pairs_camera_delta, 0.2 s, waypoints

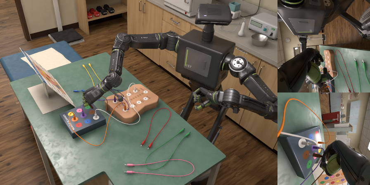R -286 58 1495, -52 32 79, -63 49 -61, 0, tips 19 40 106, 20 49 107, 6 45 63, -10 43 56, -22 42 51. L 278 62 1373, -74 50 45, -5 63 -78, 12, tips 18 -28 106, 18 -66 107, 7 -44 74, -10 -41 66, -21 -39 60. Base. Camera 1989, 1 -78 -62

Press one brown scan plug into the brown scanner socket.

R: position x=+1 y=+4 z=+2 rotation rx=-0.3 ry=-0.3 rz=-0.2 grip=+1 thumb thumb_x=+0 thumb_y=+6 thumb_z=-4 index index_x=+1 index_y=-6 index_z=-4 middle middle_x=+0 middle_y=+1 middle_z=+0 ring ring_x=-1 ring_y=+0 ring_z=-1 little little_x=+0 little_y=+0 little_z=+0 | L: position x=+0 y=+0 z=+0 rotation rx=+0.0 ry=+0.0 rz=+0.0 grip=+1 thumb thumb_x=+0 thumb_y=+0 thumb_z=+0 index index_x=+0 index_y=+0 index_z=+0 middle middle_x=+0 middle_y=+0 middle_z=+0 ring ring_x=+0 ring_y=+0 ring_z=-1 little little_x=+0 little_y=+0 little_z=+0 | base forward=+0 left=+0 turn_left=+0.0
